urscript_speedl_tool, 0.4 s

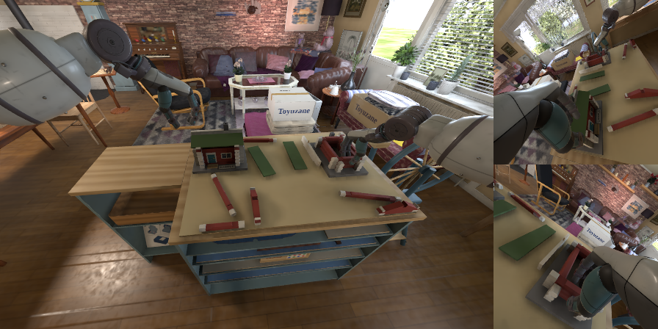R 445 471 568, 1 100 -1, -13 1 99, 31, tips 21 32 153, 30 84 155, 6 83 155. L -214 276 527, 0 100 0, -81 0 -59, 31, tips 21 -32 153, 30 -83 155, 6 -83 155. Base. Head -6 42. Camera 1415, 0 67 74, 100 0 0

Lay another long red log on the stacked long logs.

speedl(in_tool([0.000, -0.005, -0.032, 0.00, 0.00, 0.00]), a=5) # right
rq_move(189) # right
set_thumb([0.000, 0.000, 0.000]) # right
set_index([0.000, 0.000, 0.000]) # right
set_middle([0.000, 0.000, 0.000]) # right
speedl(in_tool([0.000, 0.000, 0.000, 0.00, 0.00, 0.00]), a=5) # left
rq_move(189) # left
set_thumb([0.000, 0.000, 0.000]) # left
set_index([0.000, 0.000, 0.000]) # left
set_middle([0.000, 0.000, 0.000]) # left
set_base([0.000, 0.000, 0.000])
set_head([0.00, 0.00])
